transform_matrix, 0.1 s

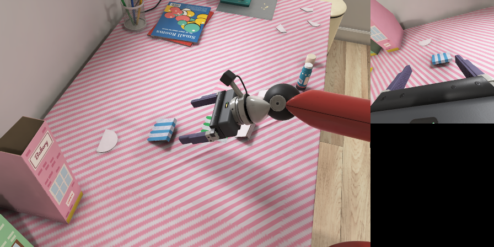R 637 -95 106, 86 7 -50, 7 -100 -2, 110. Camera 487 400 722, 20 -60 -77, -95 -31 -1
matrix: 0.499 0.071 0.863 0.637 0.015 -0.997 0.073 -0.095 0.866 -0.023 -0.499 0.106; gripper: 0.110

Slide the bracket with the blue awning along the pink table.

matrix: 0.503 0.070 0.861 0.641 0.017 -0.997 0.072 -0.097 0.864 -0.021 -0.503 0.105
